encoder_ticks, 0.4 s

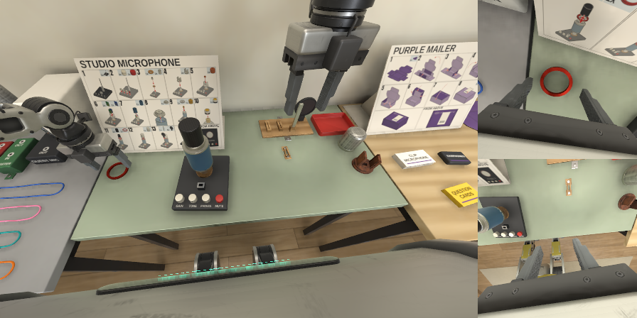R joints 112 46 -92 113 -64 99 -117, 356 -162 286, -11 1 -99, 11 -99 -2, 57. L joints 92 64 -116 92 90 -66 28, 437 377 38, 0 0 -100, 0 -100 0, 90. Torso joints 374. Base. Head -6 55. Camera 112 -8 476, 57 -6 -82, -11 -99 0
3327,2570,1003,3336,1318,3170,714,57,3097,2779,726,3099,3074,1300,2362,90,374,0,0,2048,1979,2674

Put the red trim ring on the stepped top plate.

3289,2820,976,3445,1202,3173,507,57,3098,2780,726,3099,3074,1300,2362,90,374,0,0,2048,1980,2674
